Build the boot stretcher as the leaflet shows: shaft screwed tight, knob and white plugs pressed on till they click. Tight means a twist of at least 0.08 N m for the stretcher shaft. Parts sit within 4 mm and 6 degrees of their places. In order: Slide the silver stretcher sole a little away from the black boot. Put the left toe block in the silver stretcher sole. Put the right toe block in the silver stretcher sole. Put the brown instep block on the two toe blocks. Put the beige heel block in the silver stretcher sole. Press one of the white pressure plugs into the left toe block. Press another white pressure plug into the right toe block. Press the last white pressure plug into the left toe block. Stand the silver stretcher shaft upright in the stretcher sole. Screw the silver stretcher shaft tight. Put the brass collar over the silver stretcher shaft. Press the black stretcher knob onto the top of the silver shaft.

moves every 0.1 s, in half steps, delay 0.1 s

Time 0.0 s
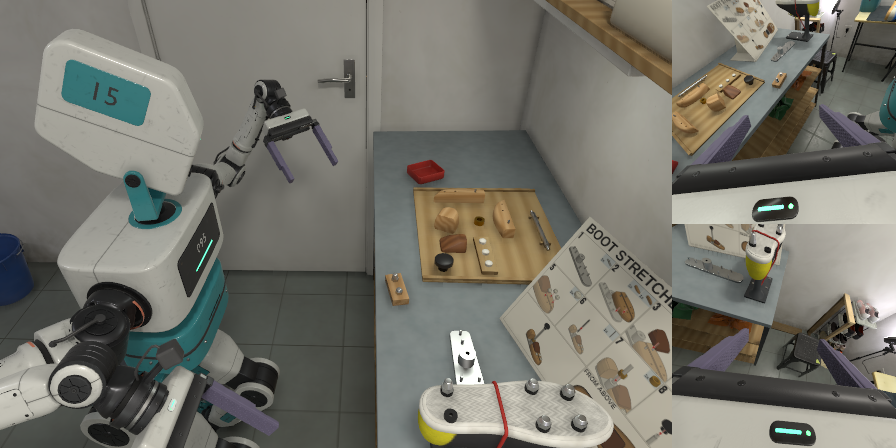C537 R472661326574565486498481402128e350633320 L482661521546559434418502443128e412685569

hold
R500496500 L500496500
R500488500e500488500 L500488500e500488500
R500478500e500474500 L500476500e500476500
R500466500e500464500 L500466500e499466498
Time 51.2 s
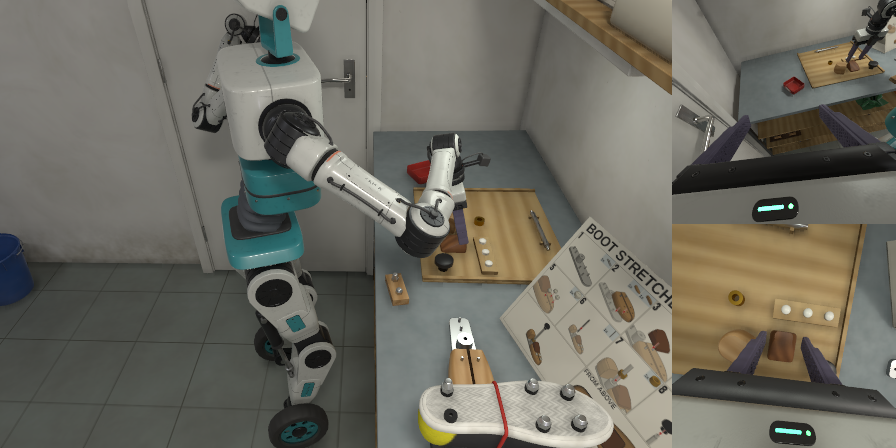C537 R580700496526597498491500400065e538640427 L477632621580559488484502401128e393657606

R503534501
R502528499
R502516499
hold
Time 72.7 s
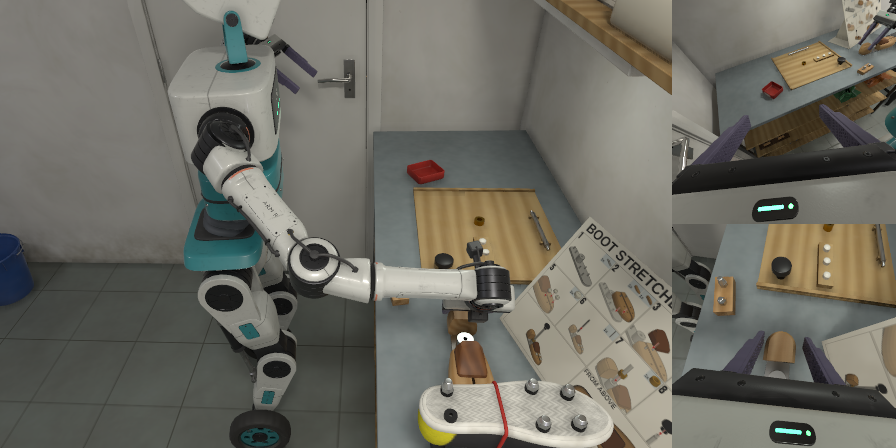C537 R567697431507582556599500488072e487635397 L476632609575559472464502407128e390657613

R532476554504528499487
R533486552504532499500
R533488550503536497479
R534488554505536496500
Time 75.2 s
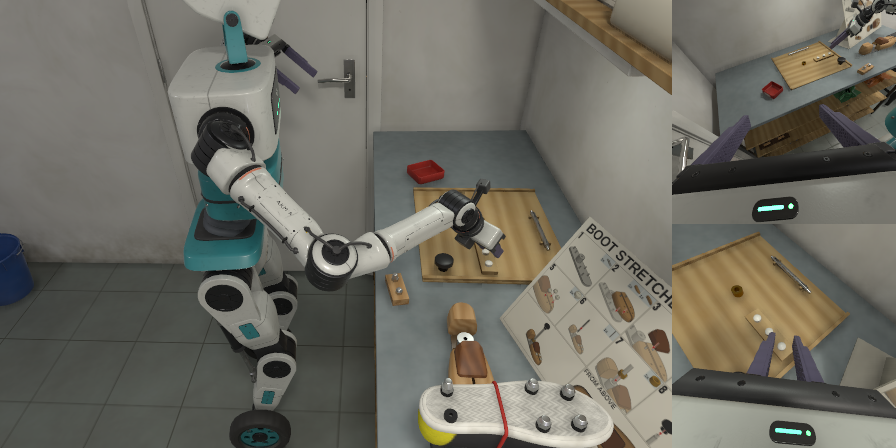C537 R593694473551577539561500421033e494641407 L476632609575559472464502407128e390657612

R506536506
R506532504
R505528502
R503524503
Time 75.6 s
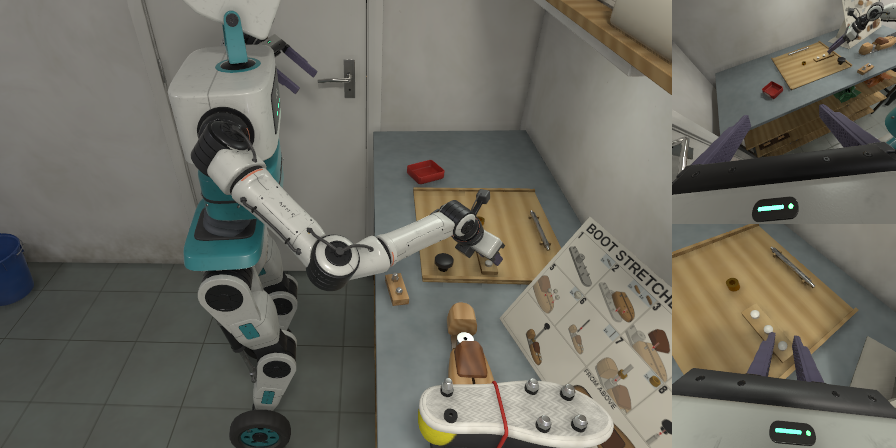C537 R594701474551577539561500421033e495644410 L476632609575559472464502407128e390657612

R501514502
R500504500
hold
R500500500500500500467
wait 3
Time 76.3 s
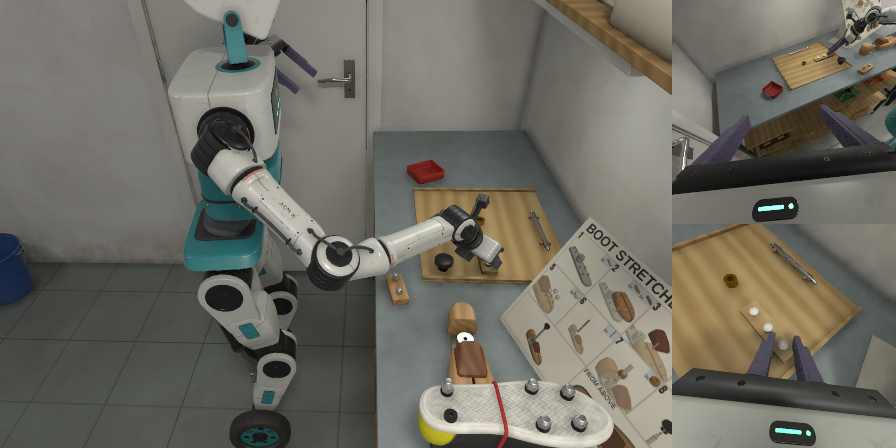C537 R594704475551577539561500421033e495645412 L476632609575559472464502407128e390657612

hold
hold
hold
hold
R499482498
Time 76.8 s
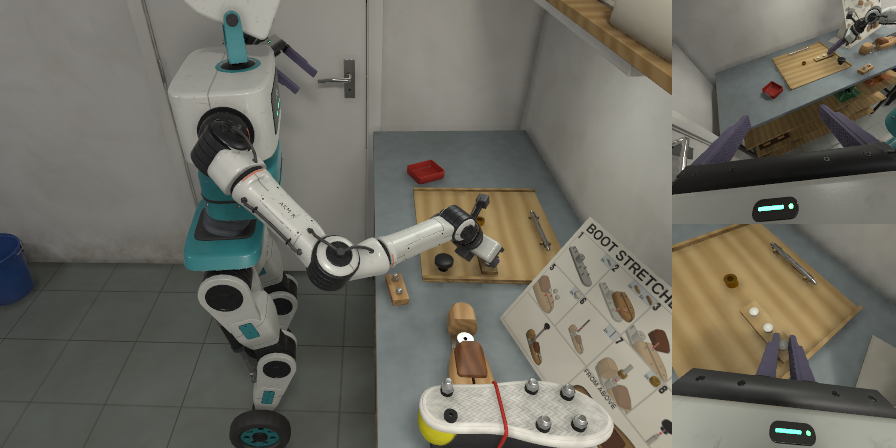C537 R594704475551577539561500421017e495645412 L476632609575559472464502407128e390657612

R501466491500502500500
R500462464500512500500
R498468435500524500500
R498472411500532500500
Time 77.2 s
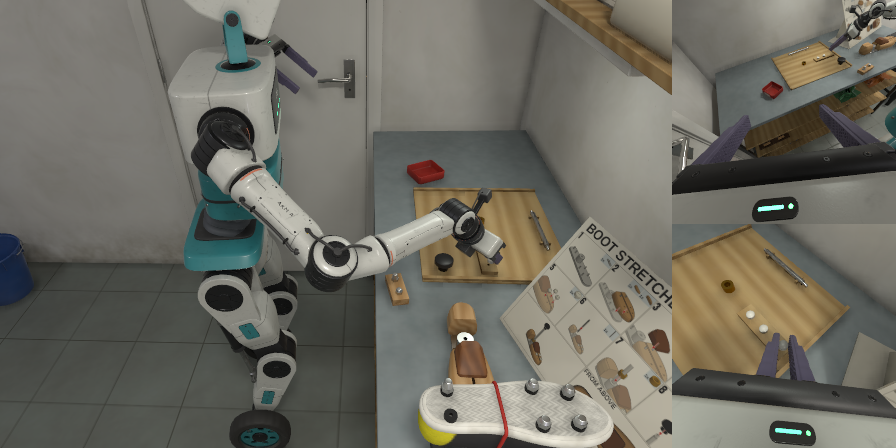C537 R594697470553577536556500417017e494643409 L476632609575559472464502407128e390657612

R499474401500536500500
R497474397500538500500
R495476396500536500500
R491478397500536500500
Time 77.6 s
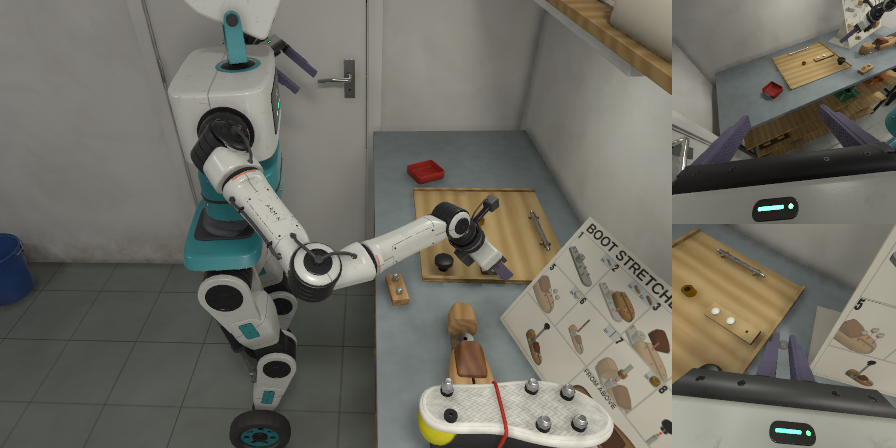C537 R594691448561576521532500405017e487639400 L476632609575559472464502407128e390657612

R487482398501538502500
R480488401500538500500
R473492401498538501500
R469496403498538501500
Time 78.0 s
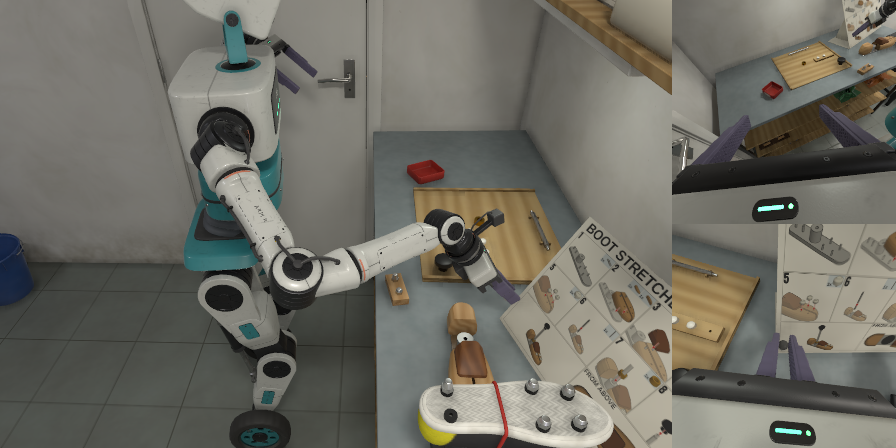C537 R590688426564576503504500400017e480636393 L476632609575559472464502407128e390657612

R464500405500536500500
R458506407500536500500
R452510407500538500500
R449512410498538501500
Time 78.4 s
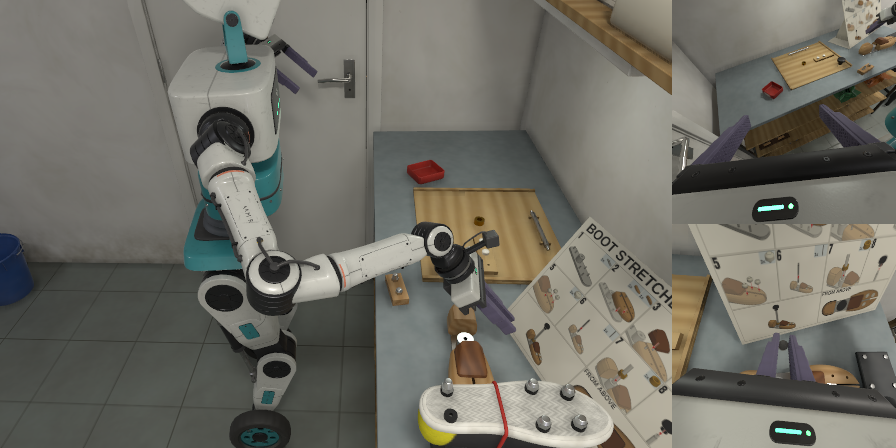C537 R582688405563576485477501403017e471632387 L475632609575559472464502407128e390657612

R447512411499538503500
R450512418501534502500
R457512428500530500500
R471510449498522501500
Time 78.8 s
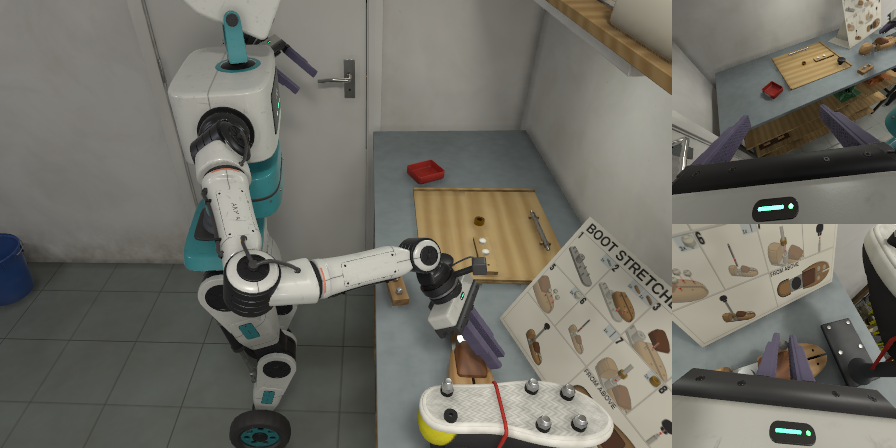C537 R571691387556577469452501412017e464628382 L475632609575559472464502407128e390657612

R480510469498514501500
R490514484500508500500
R495518493
hold
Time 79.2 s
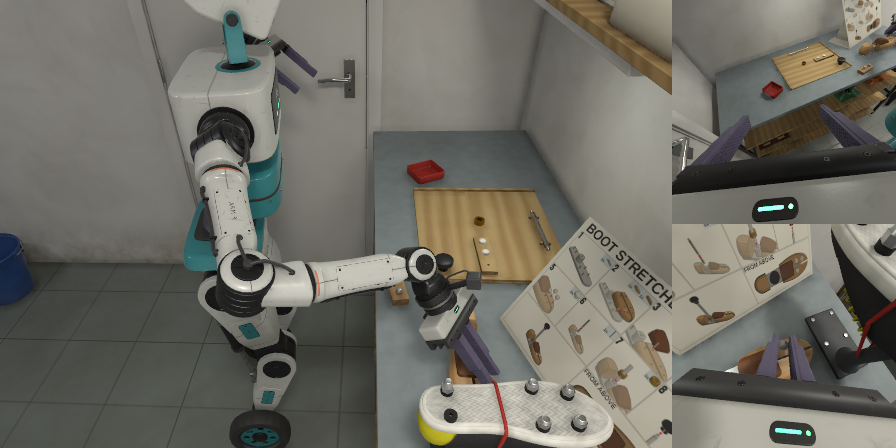C537 R567693380553577464444500417017e461627382 L475632609575559472464502407128e390657612

R500504500
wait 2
R500502500
R502506499
R504510499
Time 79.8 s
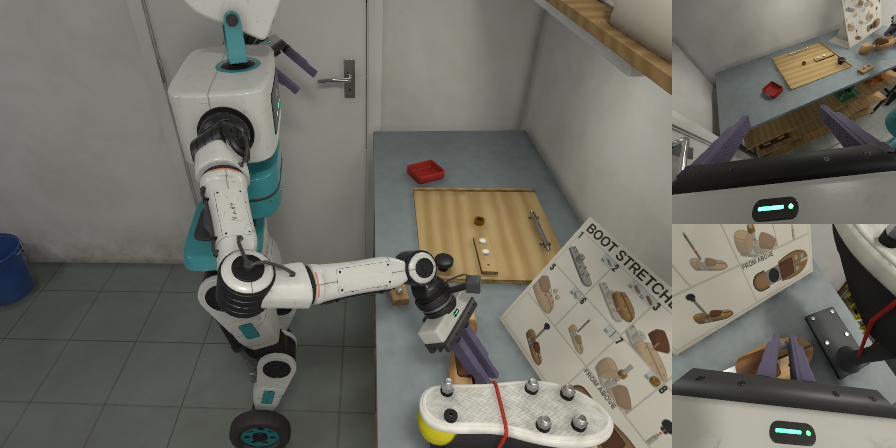C537 R567695380553577464444500417017e461627382 L475632609575559472464502407128e390657612

R502510499
R499510498
R500510500
R500512500
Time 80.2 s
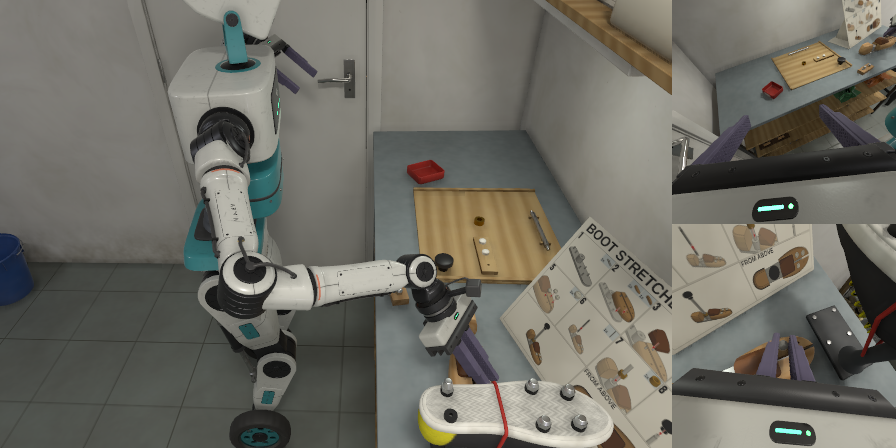C537 R567697380553577464444500417017e462628382 L475632609575559472464502407128e390657612

R499514498
R499518498
R499520498
R500520500
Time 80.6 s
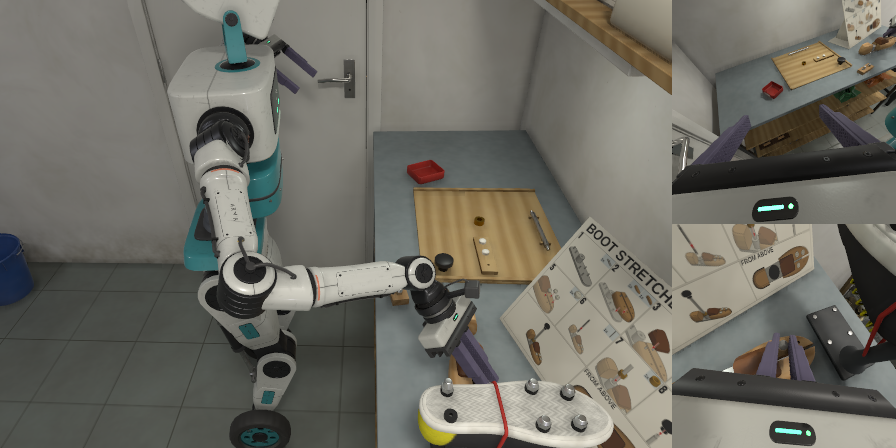C537 R568698380554576464444501417017e462629382 L475632610575559472464502407128e390657612

R500520500
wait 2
R499512498
R500510500501500502515
R500510500501500502508
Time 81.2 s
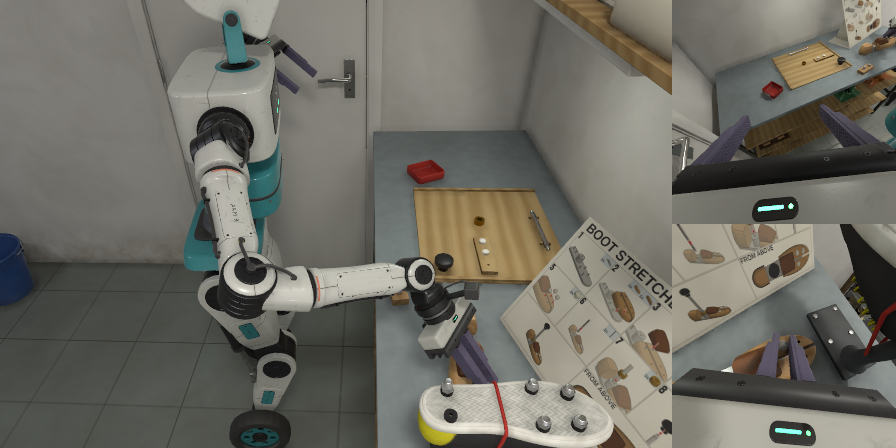C537 R567698380554576464444500417017e462629382 L475632610575559472464502407128e390657612

hold
R500510500
hold
hold
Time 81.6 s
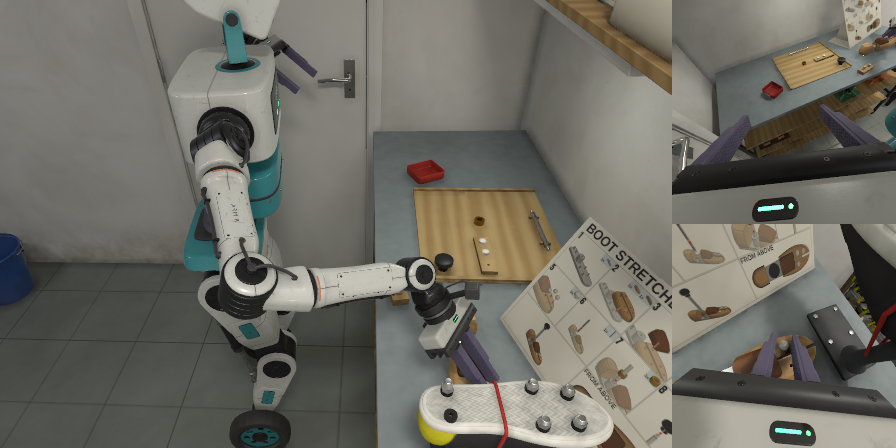C537 R568698380554576464444500417026e462629382 L475632610575559472464502407128e390657612

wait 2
R501492502
R505476509501498502500
R521468535500490500500
R534470566500480500504
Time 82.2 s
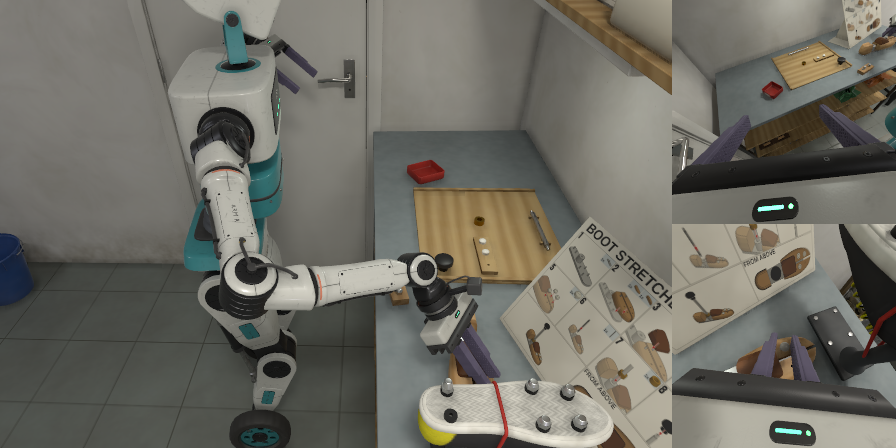C537 R569695382554577464445500417025e462629382 L476632609575559472464502407128e390657613

R544476586500474500500e533514516
R548478593500472500500e539516520
R549478595500472500500
R547480596500472500500
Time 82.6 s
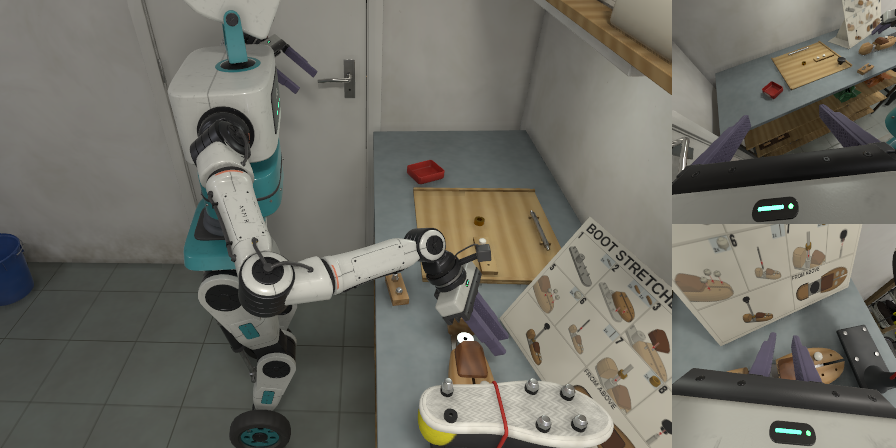C537 R578690400559577475462500408029e469632385 L476632609575559472464502407128e390657612

R544482599500472500500
R541486602500472500500
R535490604500470500500
R531494604500470500504
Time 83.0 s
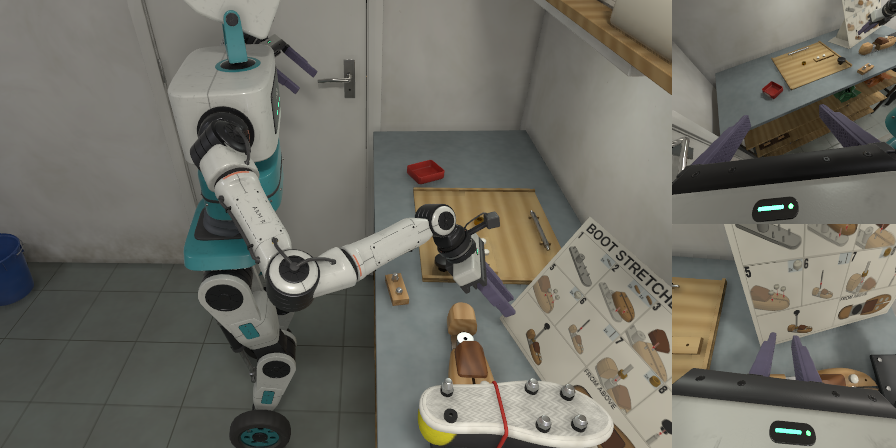C537 R587686422563577488482499402029e478637392 L476632609575559472464502407128e390657612

R525498606502470499500
R519504608502470499500
R513508608500470500500
R507510610500472500500e534510535
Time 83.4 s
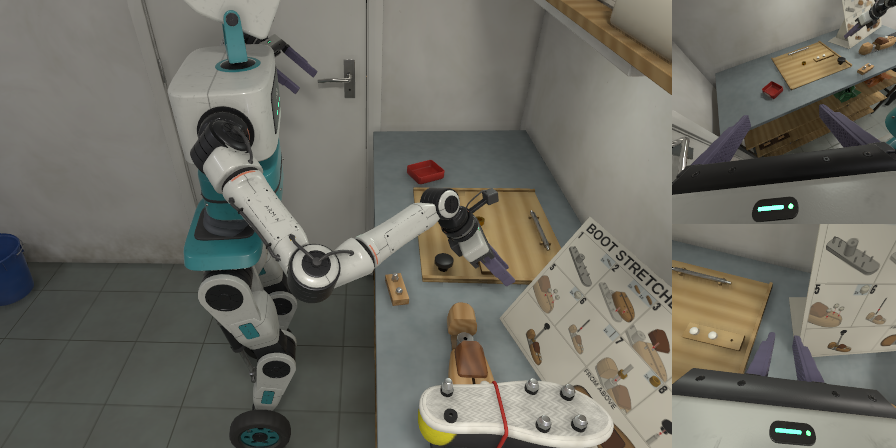C537 R592687446564577503505500400033e486640400 L476632609575559472464502407128e390657612

R503514609500472500500
R502516607500472500500
R501516604500472500500
R500514596502474499500
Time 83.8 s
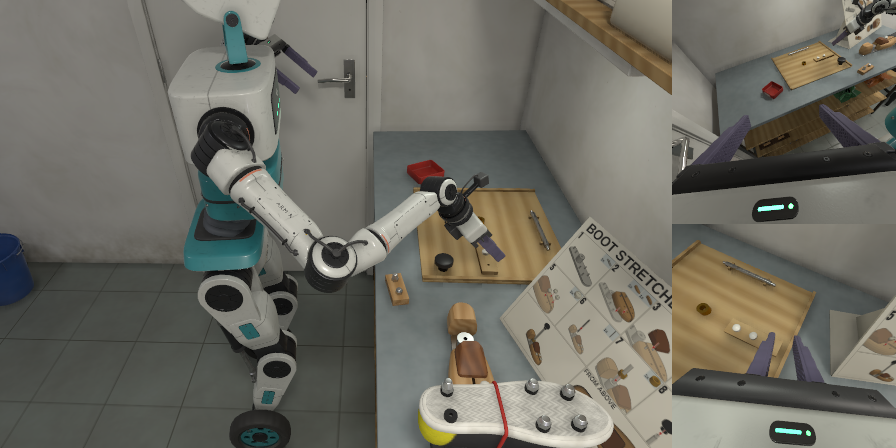C537 R593690469561577516526499403033e494643409 L475632609575559472464502407128e390657613

R500512572502480499500
R499508549500486500500
R500502523
R500500506
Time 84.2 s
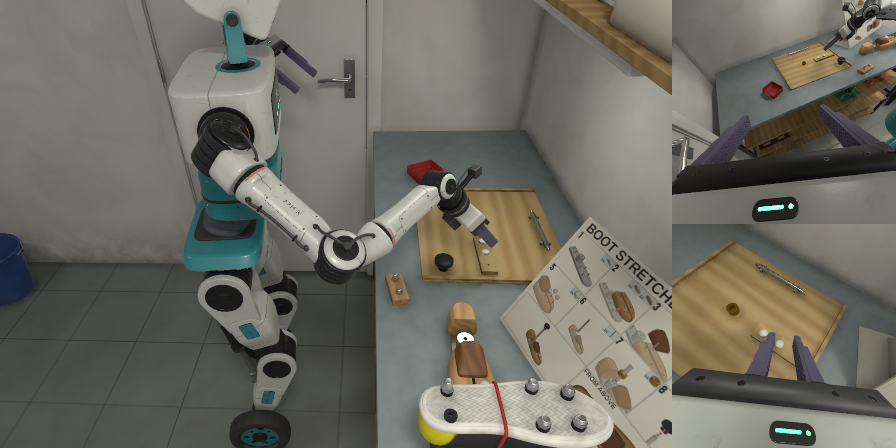C537 R593692484559577524539499408033e498645416 L476632609575559472464502407128e390657613

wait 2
R500500500
R501502502
R506516504502500499500
R510530505
R510538505
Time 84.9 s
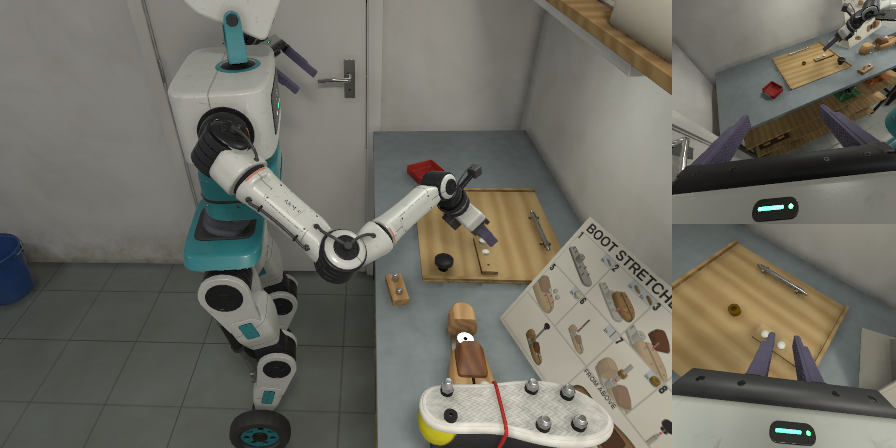C537 R593693484559577525539500408033e498646417 L475632609575559472464502407128e390657613

R508538506
R506536504
R505530502
R504518501
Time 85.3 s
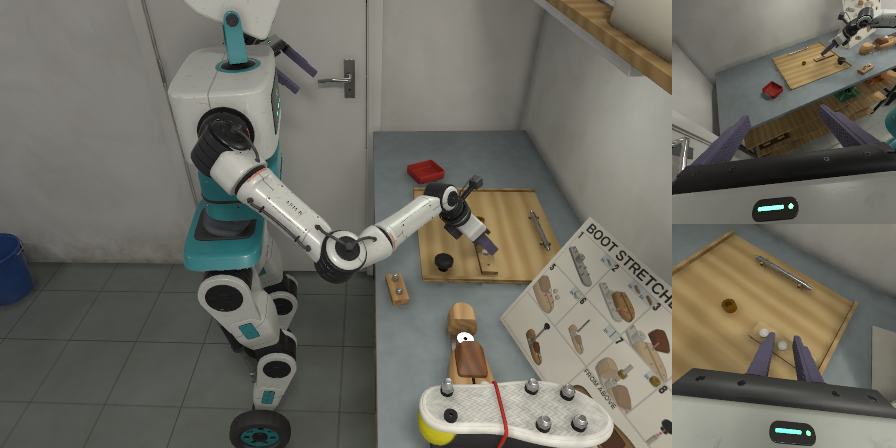C537 R595701485559577525539500408033e498648420 L475632609575559472464502407128e390657613

hold
hold
R498500501502500499467
hold
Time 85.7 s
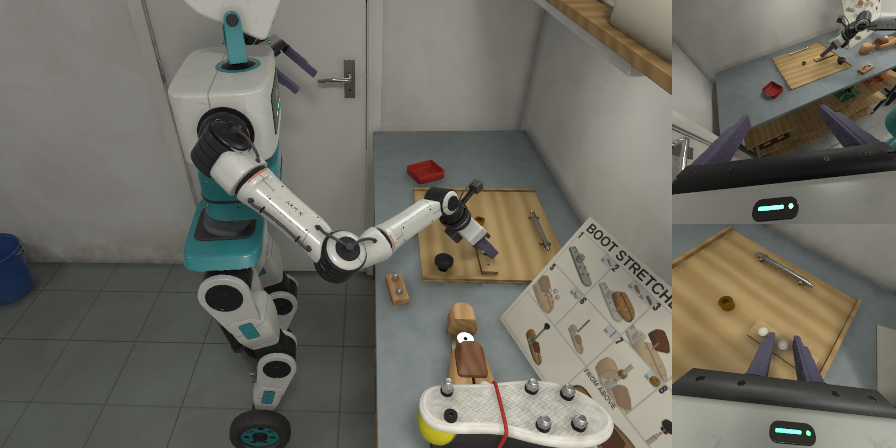C537 R596704485559577525539500408033e498649421 L475632609575559472464502407128e390657613

R500500500500500500500
hold
hold
hold
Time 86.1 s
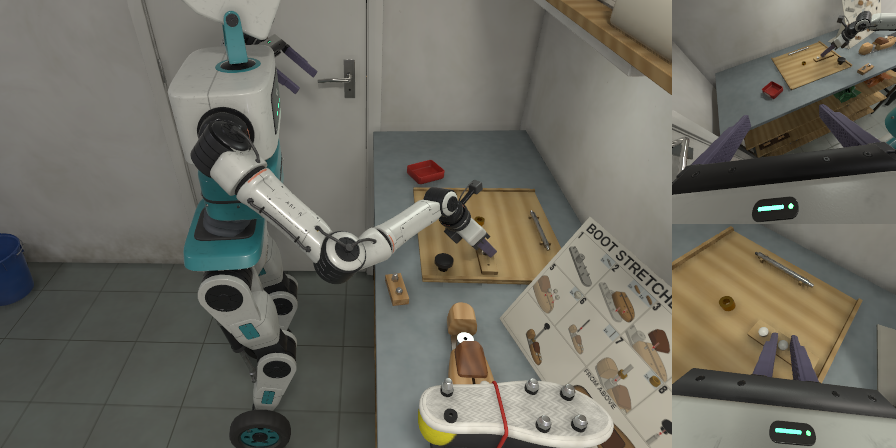C537 R595704485559577525539500408018e498649420 L476632609575559472464502407128e390657613

hold
hold
R499482498
R497462492500502500500
R490450467500510500500
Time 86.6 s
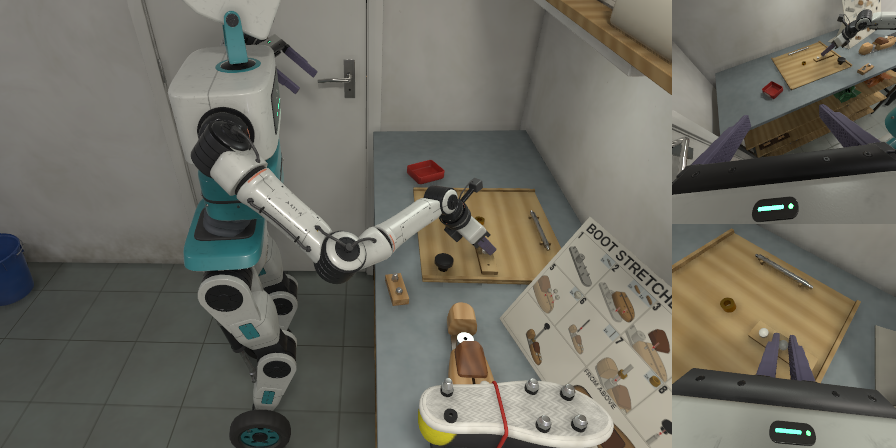C537 R595701485559576525538500408017e498649420 L476632609575559472464502407128e390657613

R481450441500520500500
R475460424500528500500
R472474416501532502500
R471484413501536502500
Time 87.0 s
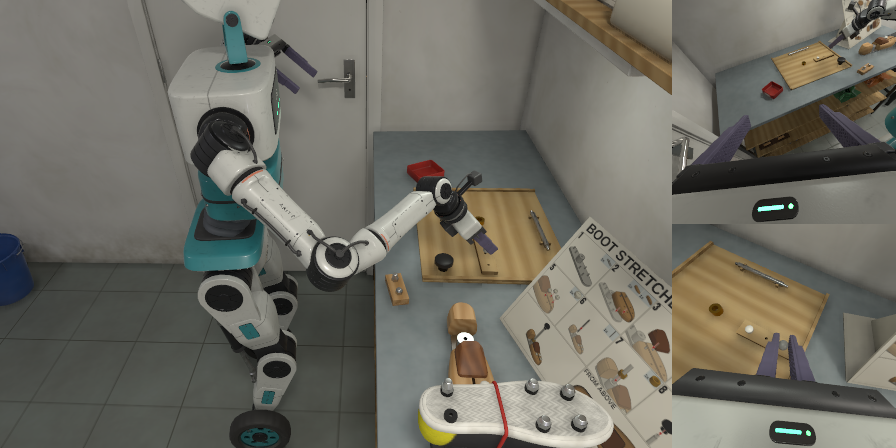C537 R591691472563576515523500403017e494646412 L475632609575559472464502407128e390657613

R469488407500538500500
R467490401498538501500e466486459
R466490398498538501500
R465490396500538500500
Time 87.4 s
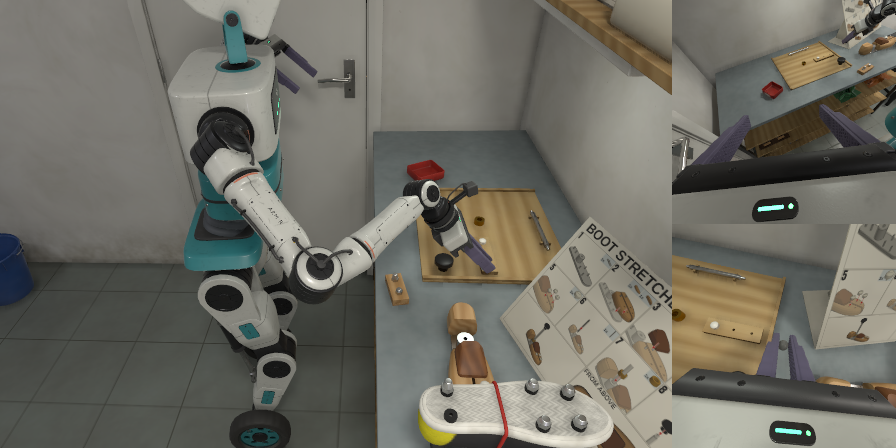C537 R584688451564576497495501400017e487644403 L475632609575559472464502407128e390657612

R463492396500538500500
R463492396499538503500
R461490397499540503500
R461490397500540500500
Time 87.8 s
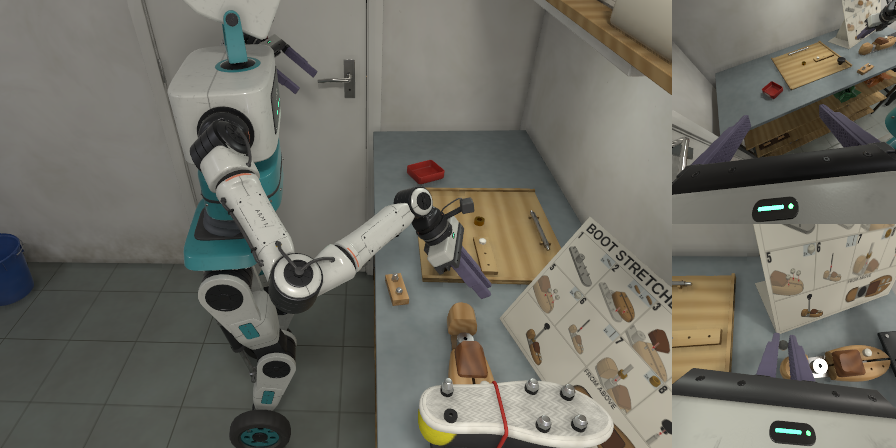C537 R576686428561577479467501406017e479641395 L475632609575559472464502407128e390657612

R462492399500538500500
R463492401498538501500
R464494405498538501500
R463504407498534501500
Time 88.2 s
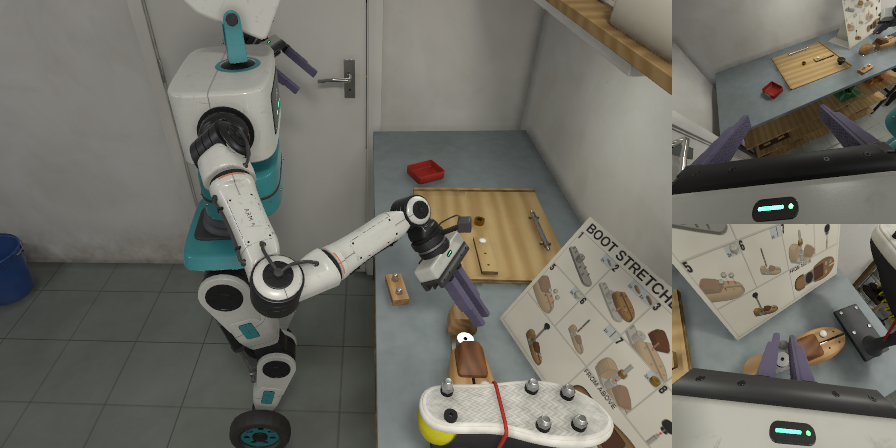C537 R568684407552577463441501419017e472636389 L475632609575559472464502407128e390657612

R464510411500528500500
R467524414500520500500
R470532422500514500500
R478530444500510500500
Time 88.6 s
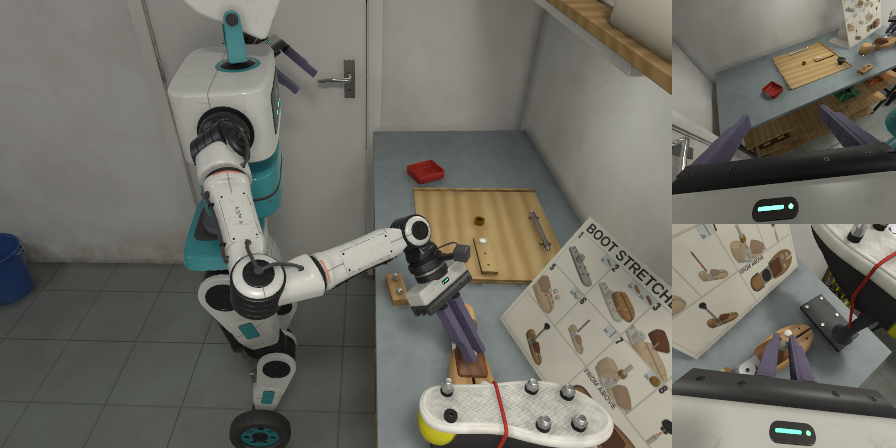C537 R561688387544576453427501432017e465632384 L475632609575559472464502407128e390657612

R485524465500506500500
R493522481
R497520491
R499514498
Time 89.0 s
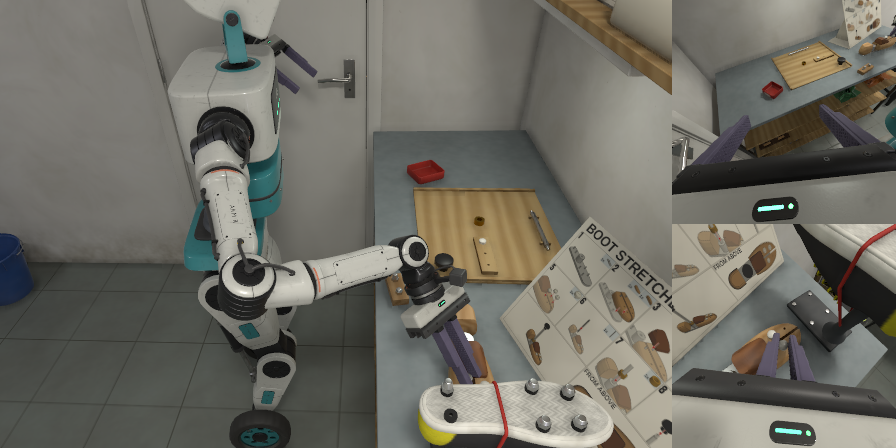C537 R558693380543577452424501434017e461630382 L475632609575559472464502407128e390657612

hold
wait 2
R501500502
R499504503
R499508503e507500502
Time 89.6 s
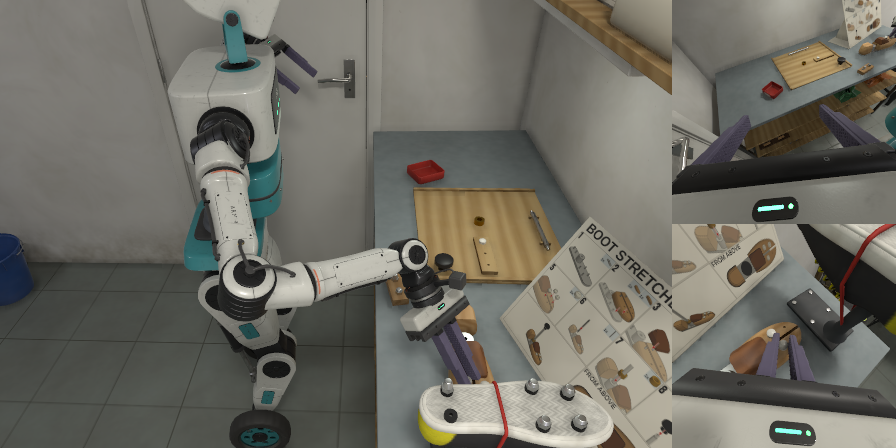C537 R558695380543577452425501434017e461630383 L475632609575559472464502407128e390657612

R501512502e507500502
R502510499
R500510500
R500512500500500500500
